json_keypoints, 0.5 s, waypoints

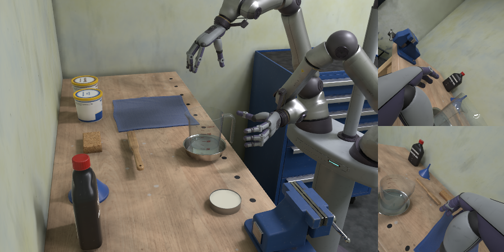R 531 -252 251, 0 0 -100, 100 0 0, 106, tips 16 -12 136, 28 115 137, 6 116 138, -18 116 134. L 544 -12 121, 88 -47 -4, -47 -88 0, 106, tips 18 30 125, 30 -133 125, 6 -134 126, -19 -133 122. Camera 1244 870 664, -44 -78 -45, -87 49 2
{"right": {"points": [531.2, -252.6, 371.3, 468.4, -252.5, 251.3, 594.0, -252.3, 251.3], "thumb": [16.4, -12.1, 135.7], "index": [28.4, 114.7, 137.3], "middle": [5.5, 115.8, 137.9], "ring": [-17.6, 115.8, 133.9]}, "left": {"points": [438.1, 44.2, 126.1, 514.9, -67.3, 121.0, 573.4, 43.9, 120.6], "thumb": [17.7, 30.5, 125.3], "index": [30.5, -133.0, 125.3], "middle": [5.5, -134.0, 126.2], "ring": [-19.5, -133.4, 122.3]}}

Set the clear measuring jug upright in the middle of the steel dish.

{"right": {"points": [531.4, -252.6, 371.3, 468.6, -252.5, 251.3, 594.2, -252.4, 251.3]}, "left": {"points": [415.1, 56.6, 134.9, 492.1, -54.7, 130.0, 550.4, 56.5, 129.5], "thumb": [16.6, 30.8, 124.6], "index": [30.0, -133.2, 125.2], "middle": [5.5, -134.1, 126.1], "ring": [-19.6, -133.7, 122.1]}}
